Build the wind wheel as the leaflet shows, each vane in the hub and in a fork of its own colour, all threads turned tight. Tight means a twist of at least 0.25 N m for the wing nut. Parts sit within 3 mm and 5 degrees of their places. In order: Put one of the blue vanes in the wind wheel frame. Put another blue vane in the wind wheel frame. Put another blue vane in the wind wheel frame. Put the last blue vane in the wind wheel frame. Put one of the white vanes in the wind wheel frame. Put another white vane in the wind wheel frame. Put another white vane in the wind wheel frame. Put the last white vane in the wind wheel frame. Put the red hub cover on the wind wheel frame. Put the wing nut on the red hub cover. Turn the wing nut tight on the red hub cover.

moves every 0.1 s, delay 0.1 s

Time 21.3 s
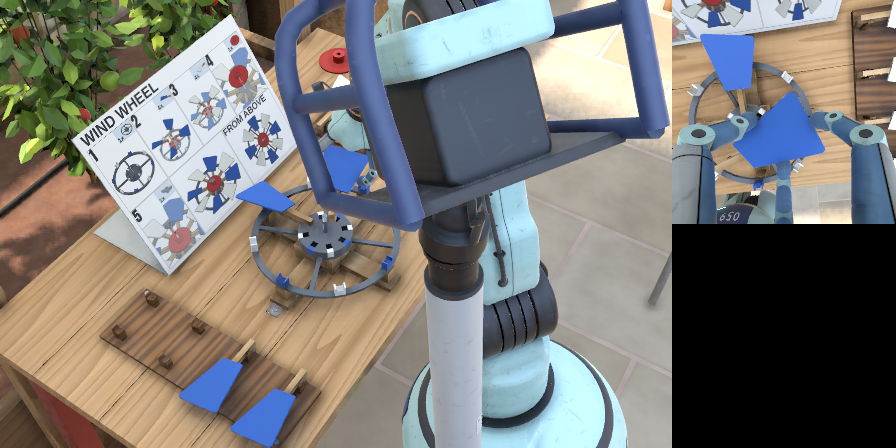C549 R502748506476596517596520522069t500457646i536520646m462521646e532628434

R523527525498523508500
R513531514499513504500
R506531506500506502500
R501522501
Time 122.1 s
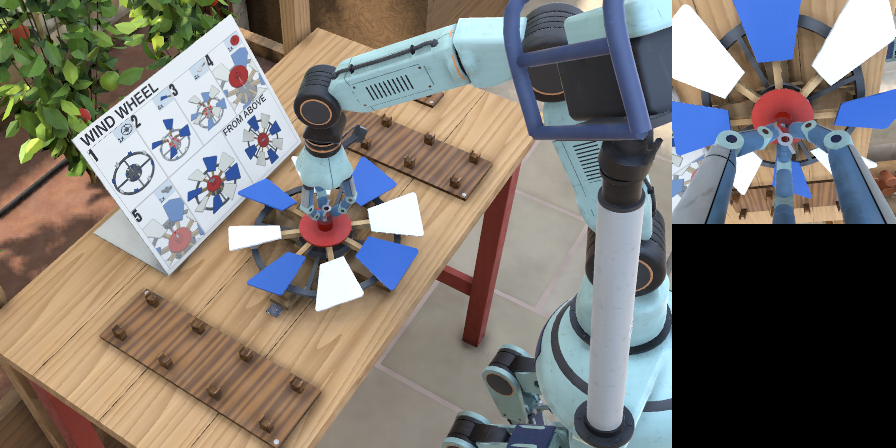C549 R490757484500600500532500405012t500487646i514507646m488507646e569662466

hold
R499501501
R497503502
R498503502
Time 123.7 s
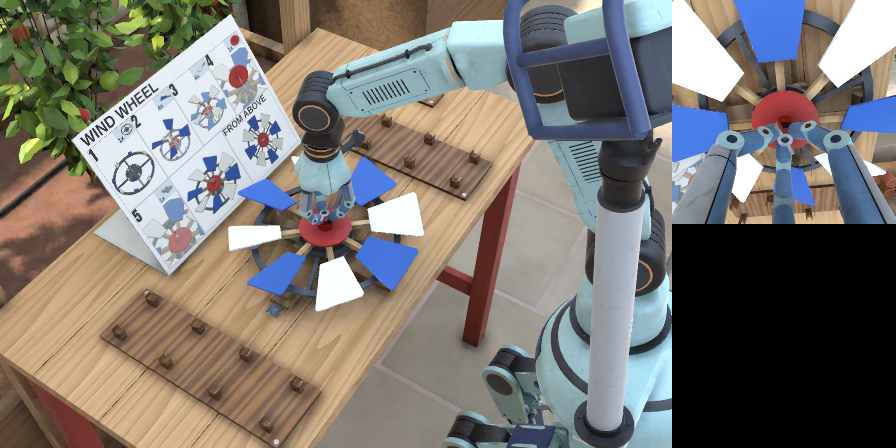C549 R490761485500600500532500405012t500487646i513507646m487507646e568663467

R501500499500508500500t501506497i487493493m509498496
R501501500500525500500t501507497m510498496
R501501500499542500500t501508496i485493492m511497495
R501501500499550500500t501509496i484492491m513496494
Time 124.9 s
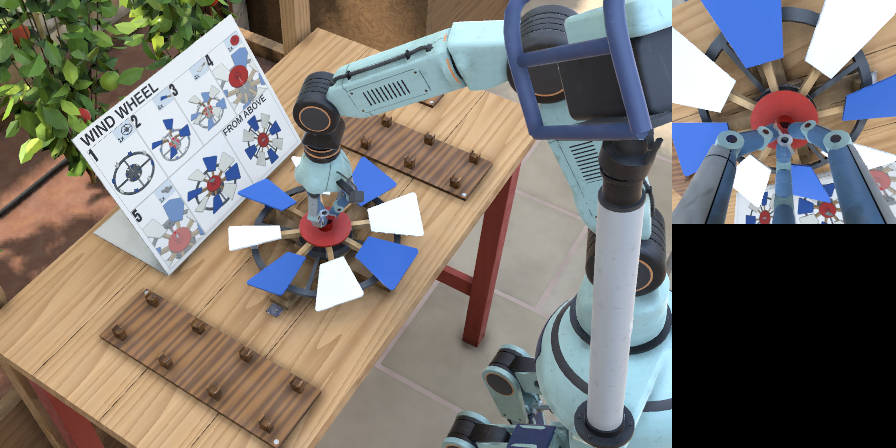C549 R490761484500600500400500506012t500487646i513507646m488507646e568663467

R499501500499552500500
R499500500500552500500
R499501500500551500500
R499501500500551501500
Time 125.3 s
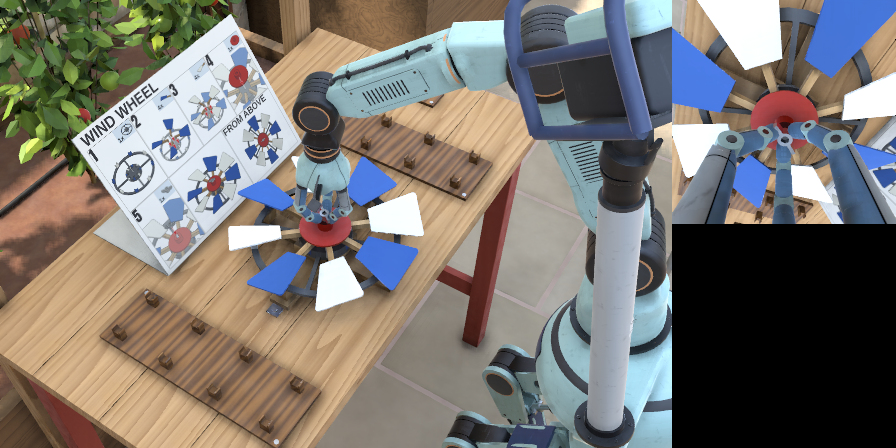C549 R490761484500600500426500568012t500487646i513506646m488506646e567663467

R499501501500552500500
R499501501500552500500
R499501501500548500500
R499500501500530500500
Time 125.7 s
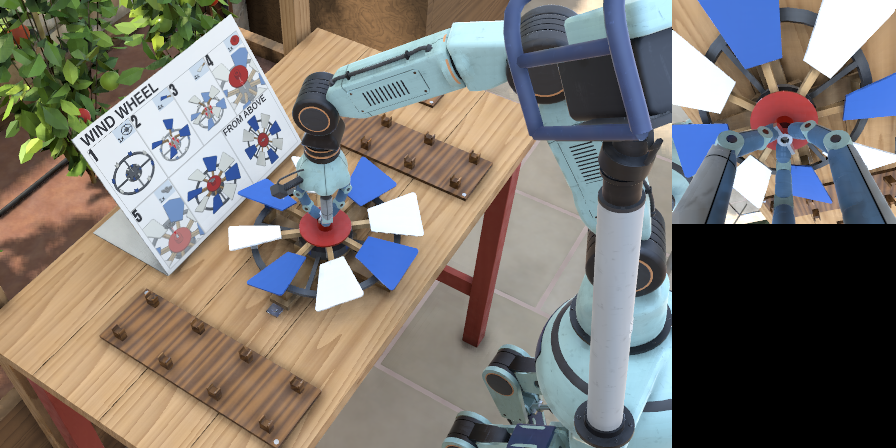C549 R490761484500600500504500600012t500487646i513506646m488506646e567663467

hold
hold
hold
Rt501505498i492497496m506498497
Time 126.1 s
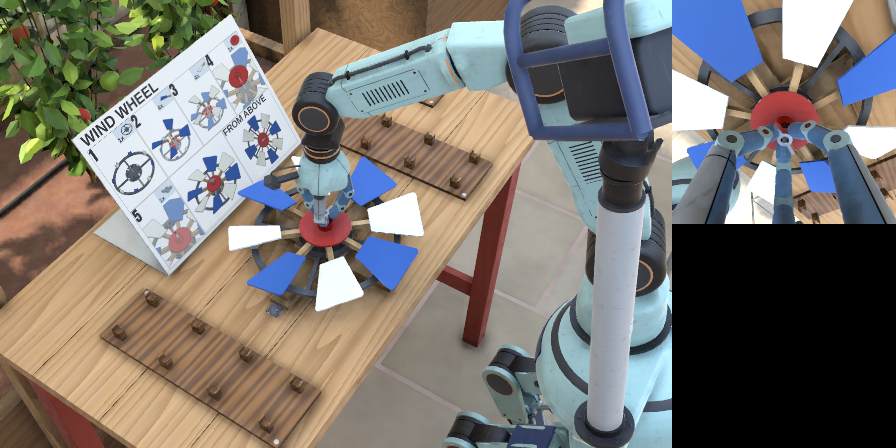C549 R490761484500600500514500599012t500487646i513506646m488506646e567663467

Rt500501500i499500500m501500500
Rt500498500i502501500m498501500
Rt500496500i503502500m497502500
Rt500489500i509505500m491506500
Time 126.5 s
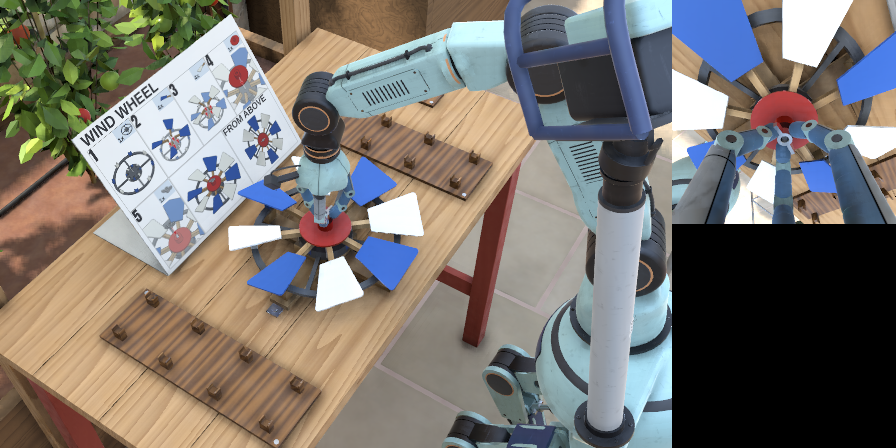C549 R490761484500600500513500599016t500485647i515508646m486507646e567663467

R500501501t500479499i515510500m483512500
Rt500479499i512508500m483511500
R500500500t500490500m491506500
Rt500500501m498501500
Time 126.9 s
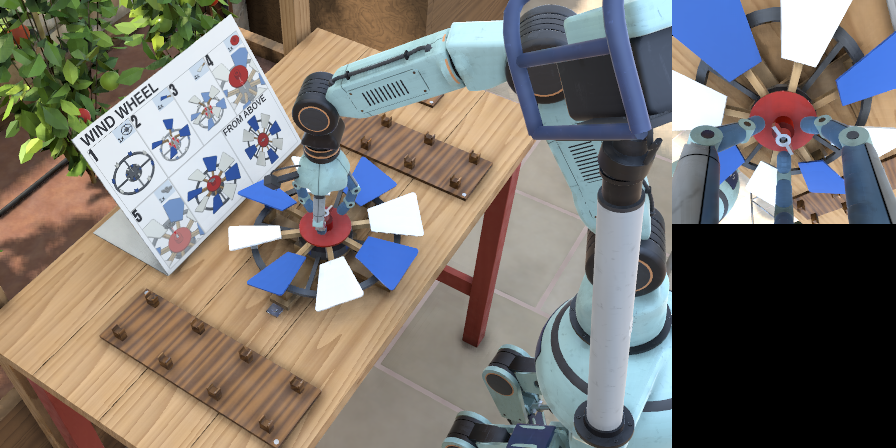C549 R490761484500600500513500599053t500463646i528516646m470517646e567663467

hold
hold
hold
R501498503
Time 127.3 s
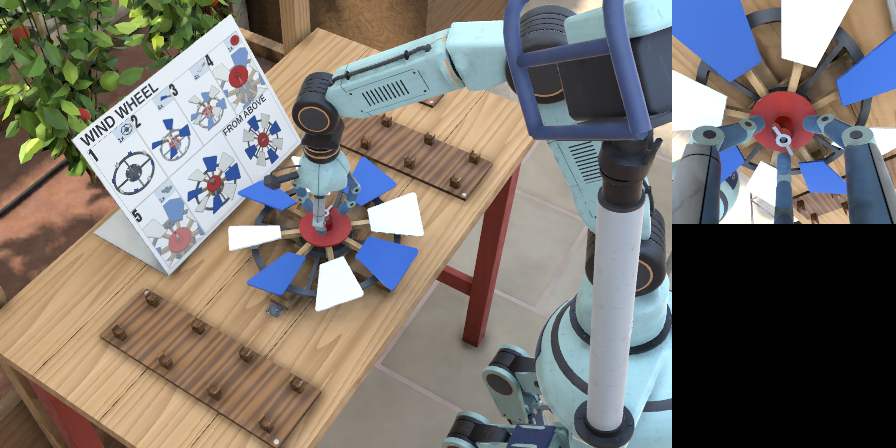C549 R490761484500600500513500599051t500467647i529516646m471517646e567663467

R502496508
R501496509
R498498507500498500500
R493500506500492500500
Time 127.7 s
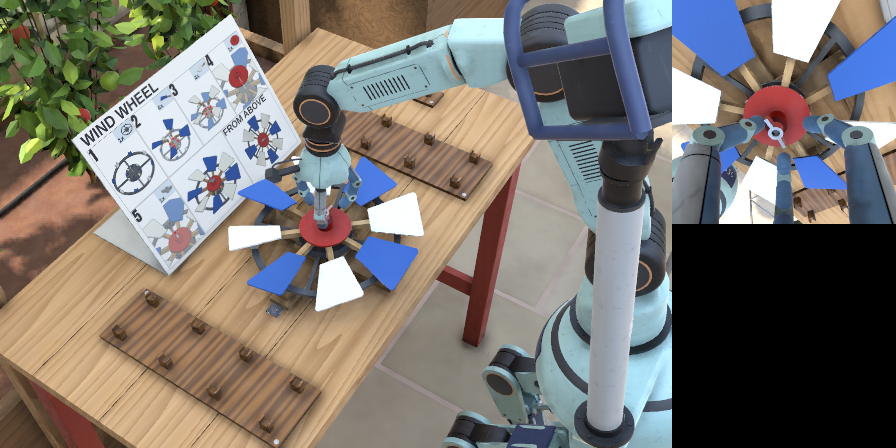C549 R490760488500600500512500599051t500467647i529517646m471517646e567663467

R487500507500486500500
R485500511500481500500t500501499
R487501515500478500500
R492501515500477501500t500503499
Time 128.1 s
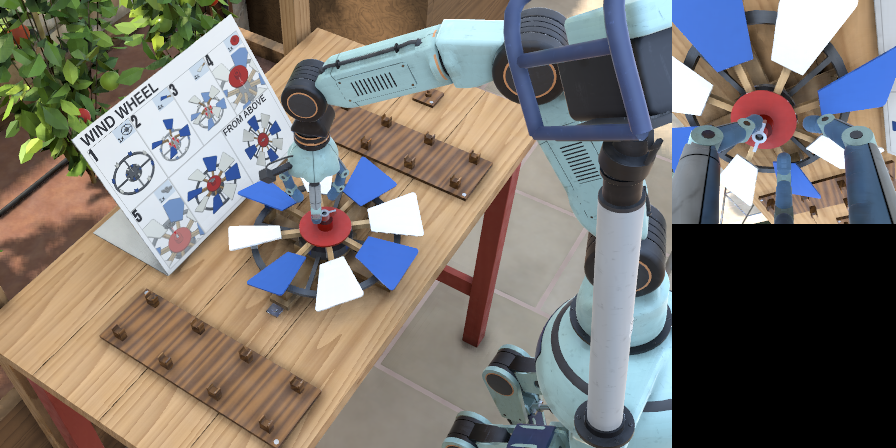C549 R485760491500600500489500599053t500464647i529517646m471517646e564665469

R499500514501477501500t500505499
R506500511501476500500
R512501504501475499500t500506498
R513500496500475500500t500503499
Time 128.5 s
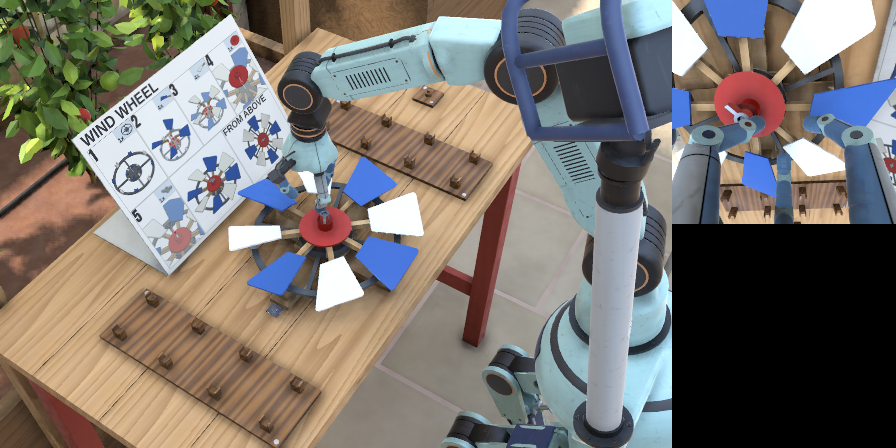C549 R485760496500600500451500587049t500469646i529517646m471517646e563666470

R510501488500475500500
R505501482500476500500t500497501
R500501479500476500500t500495502
R493501478500476500500t500492502
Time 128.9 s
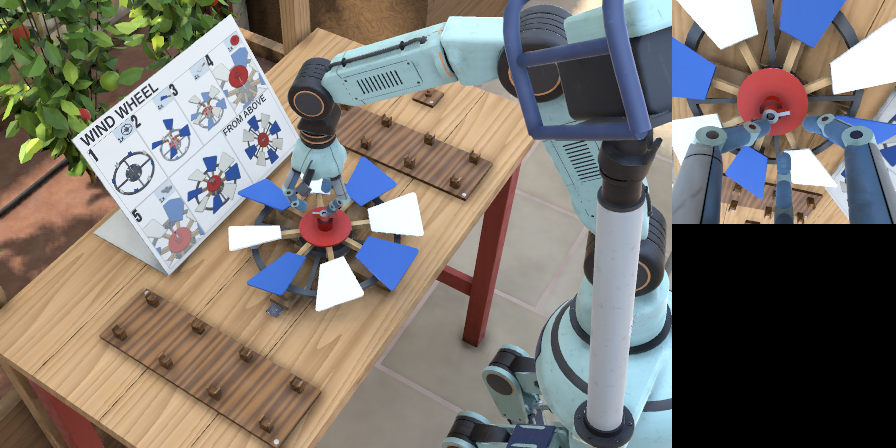C549 R488760490500600500422500563047t500473645i529517646m471517646e566664468

R486501479500477500500t500492502
R481501484500477500500t500494502
R479500491500476500500
R482500498500476500500
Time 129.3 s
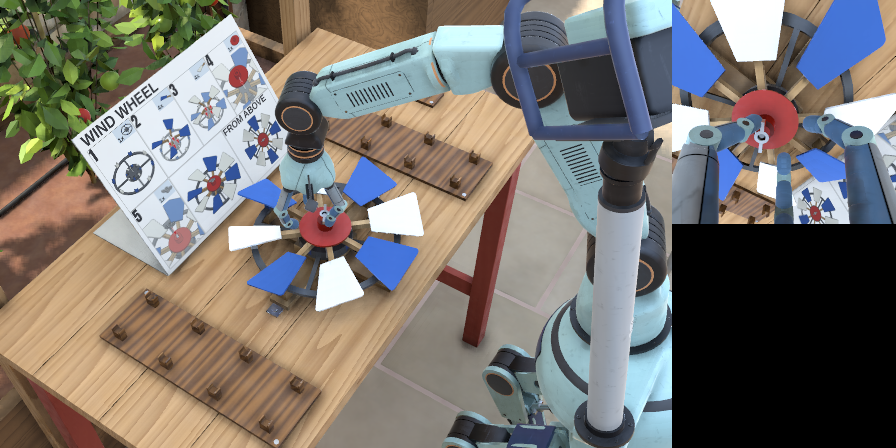C549 R481760483500600500405500531054t500462648i529517646m471517646e561666467

R486501504500477501500t500503499
R492501508500477501500t500506499
R499501513501476500500t500507498
R507501516501475500500t500506499
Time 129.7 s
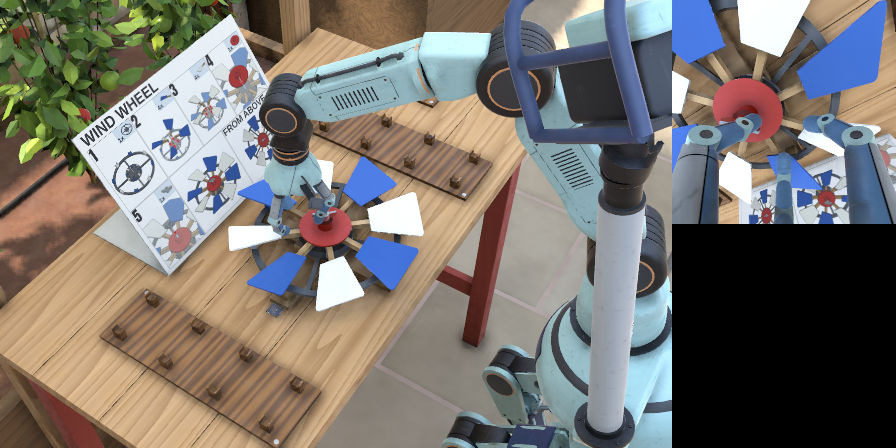C549 R477760484500600500400500497050t500468646i529517646m471517646e558669468

R515501509500475500500t500501500
R519500499500475501500
R519500491500476501500t500496501
R518501486500476500500t500494501
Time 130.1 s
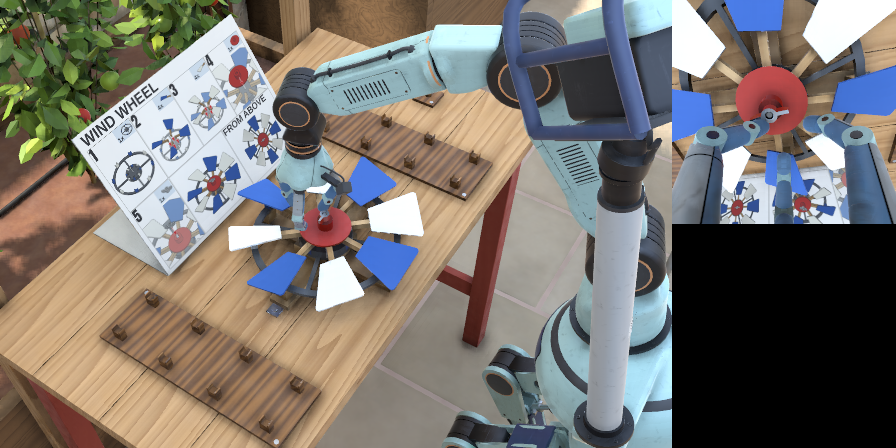C549 R483760486499600500407499464047t500473645i529517646m471517646e562666468

R514501480500476499500t500493501
R508500476500476499500t500494501
R501500477500477500500t500497501
R495500482500477500500
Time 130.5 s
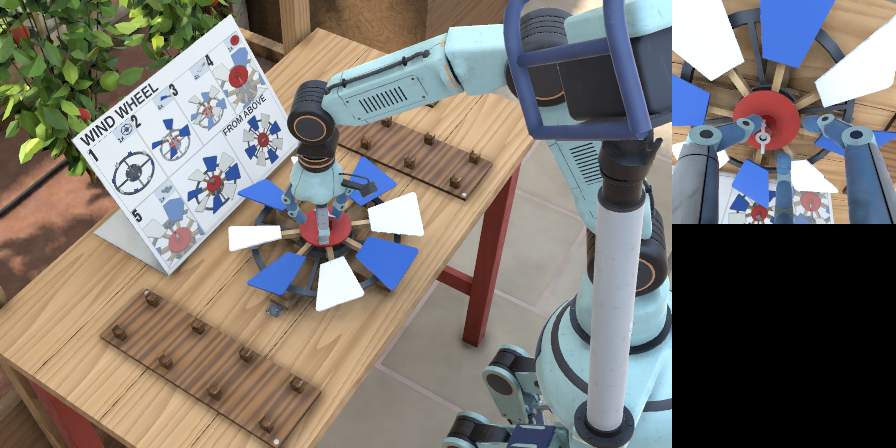C549 R488760477500600500426500433053t500463647i529517646m471517646e567663465

R490500488500477500500t500503500
R488501494500476500500t500505499
R489501503500476500500t500506499
R490500512500475501500t500506499
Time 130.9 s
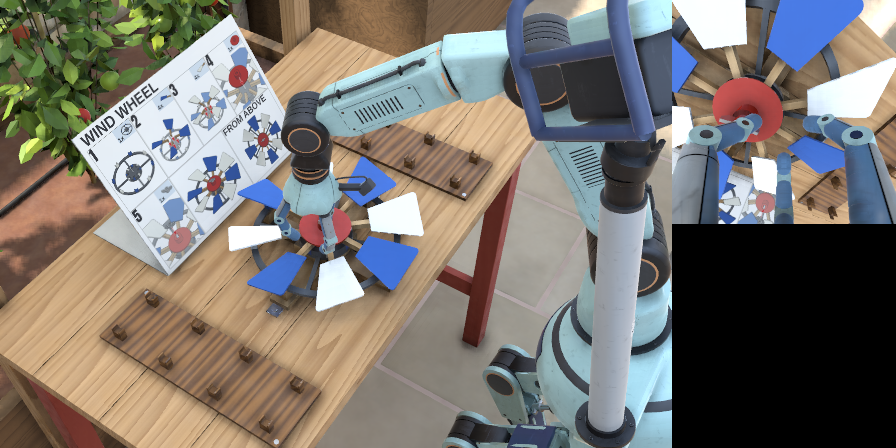C549 R484760473500600500458500409051t500467647i529517646m471517646e564664464

R498501516500475500500
R508501516500476500500
R515501515500476501500t500496501
R520501511500476501500t500494501
